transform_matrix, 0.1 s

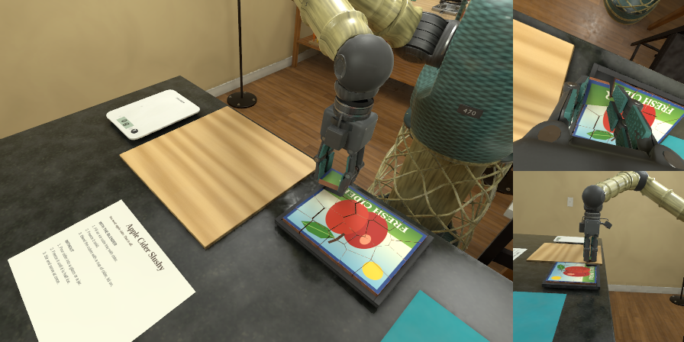R 713 -159 65, 1 -1 -100, 7 100 0, 44. Camera 1183 5 505, -58 -46 -68, -62 78 0
matrix: -0.998 0.066 0.013 0.713 0.066 0.998 -0.005 -0.159 -0.013 -0.005 -1.000 0.065; gripper: 0.044

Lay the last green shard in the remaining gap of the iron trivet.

matrix: -0.988 0.153 0.008 0.706 0.153 0.988 0.001 -0.153 -0.007 0.002 -1.000 0.058; gripper: 0.039
